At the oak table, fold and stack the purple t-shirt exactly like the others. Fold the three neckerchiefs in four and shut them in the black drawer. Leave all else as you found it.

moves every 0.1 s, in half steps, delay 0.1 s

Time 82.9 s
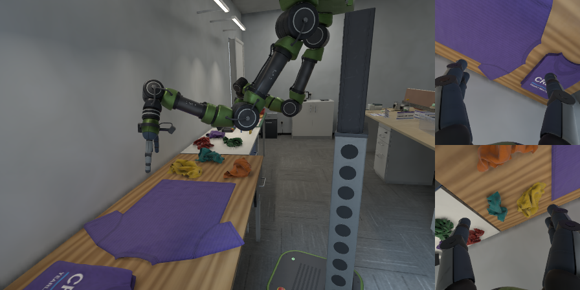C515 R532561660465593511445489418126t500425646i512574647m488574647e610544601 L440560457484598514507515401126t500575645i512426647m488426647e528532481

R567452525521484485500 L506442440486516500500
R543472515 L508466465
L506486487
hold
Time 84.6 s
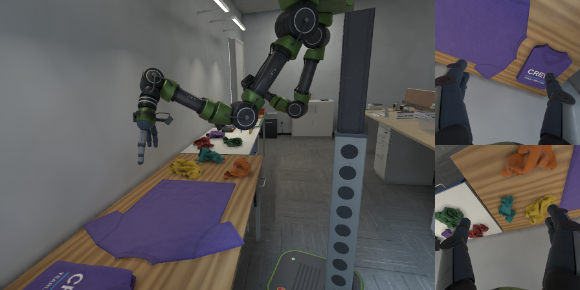C515 R548562667472595514454499411126t500425646i512574647m488574647e619546598 L441553449485598509500509400126t500575645i512426647m488426647e527531479

R586578528495488497500
R586578521495488497500
R586576513494490499500
R586574509496490500500
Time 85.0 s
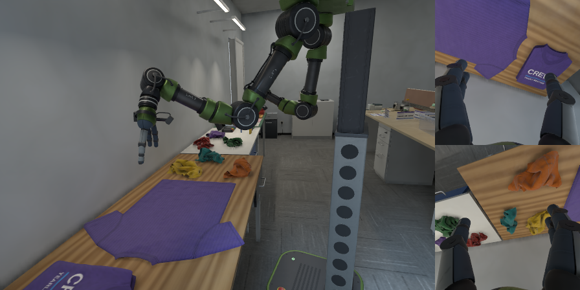C515 R562576671473596508461497408126t500425646i512574647m488574647e629548592 L442553450485598509500509400126t500575645i512426647m488426647e527531479

R585570503496492502500
R585570496496492502500
R584568491495494504500
R582566485495496504500
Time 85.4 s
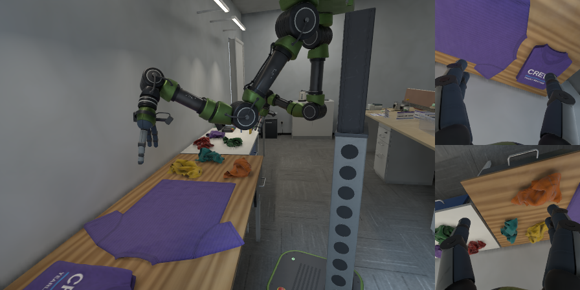C515 R576588670471596504466494406126t500425646i512574647m488574647e637548583 L442553449485598509500509400126t500575645i512426647m488426647e527531479

R580562481497496505500
R578558478499498506500
R573556473500500507500
R571552469499500509500
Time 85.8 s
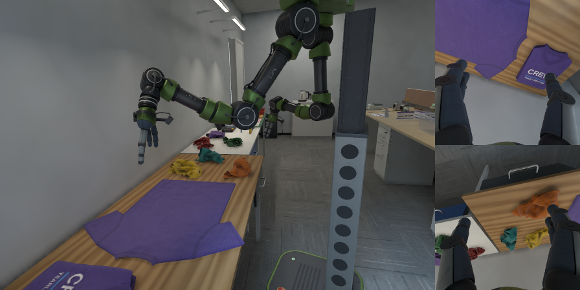C515 R589598667468595502468491406126t500425646i512574647m488574647e642547573 L442553449485598509500509400126t500575645i512426647m488426647e527531479

R570550463499502509500
R568548462501504510500
R564544457502506508500
R557538462502506508500
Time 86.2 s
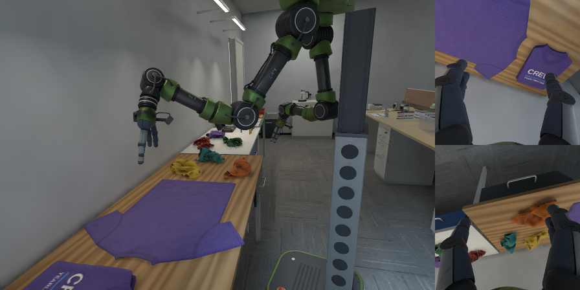C515 R600607660463593503467489406126t500425646i512574647m488574647e643544561 L442553449485598509500509400126t500575645i512426647m488426647e527531479

R539524472
R520512487502502504500
hold
hold
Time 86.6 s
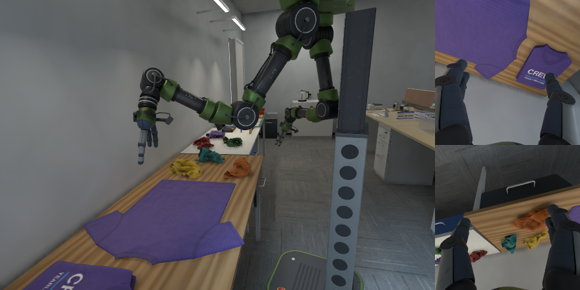C515 R604610657460592504465489407126t500425646i512574647m488574647e643543556 L441553449485598509500509400126t500575645i512426647m488426647e527531479

hold
hold
hold
R486492515500492496500t500508500i500492500m500492500 L494496529500512500500t500491500i500509500m500509500
R469482530500484493500t500512500i500488500m500488500 L483494558499526497500t500488500i500512500m500512500
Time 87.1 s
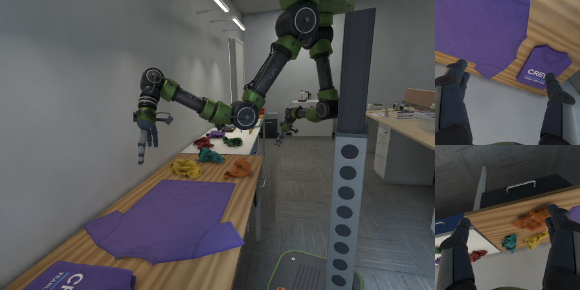C515 R604610657460592504465489407126t500425646i512573647m488573647e643543556 L441553450485598509499509400126t500575646i512426647m488426647e527531479

R454474544502478489500t500511500i500489500m500489500 L476492584499536497500t500489500i500511500m500511500
R447472547502476489500t500510499i500490499m500490499 L476490591499540497500t500489500i500511500m500511500
R445470543502476489500t500511500i500489500m500489500 L478490592499540497500t500489500i500511500m500511500
R445466539501474491500t500511500i500489500m500489500 L480490589499540497500t500489500i500511500m500511500
